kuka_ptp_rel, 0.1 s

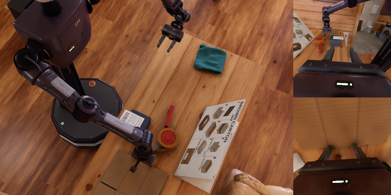R joints 75 9 -114 22 -65 17 17, 630 -233 20, 0 0 -100, -100 -6 0, 70. L joints 80 77 -121 82 3 81 -127, 434 305 207, 0 -99 -15, -100 0 0, 49. Torso joints 777. Base. Camera 836 -560 1624, -21 36 -91, 86 51 0

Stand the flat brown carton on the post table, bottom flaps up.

R: PTP_REL {A1 0.15, A2 1.26, A3 0.91, A4 2.25, A5 0.01, A6 -1.33, A7 0.53}
R: GRIP(69.8)
